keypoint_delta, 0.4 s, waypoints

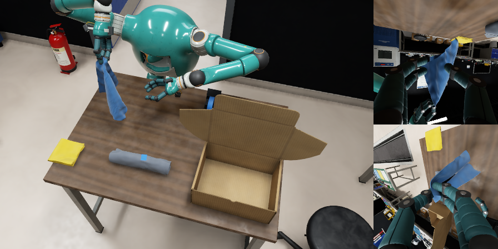R -333 811 921, -10 82 -56, 27 57 78, 0, tips 0 -5 145, 12 1 145, -12 5 149. L -167 1014 933, -94 35 -5, 6 1 -100, 33, tips 0 26 146, 12 -24 146, -12 -25 146. Base. Camera 1184, 1 80 60, 100 -1 0

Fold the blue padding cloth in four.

R505501492484499505487499503t500527483i500482490m500474485 L484484504503503499498499489t500501499i500499500m500500500 B500500500
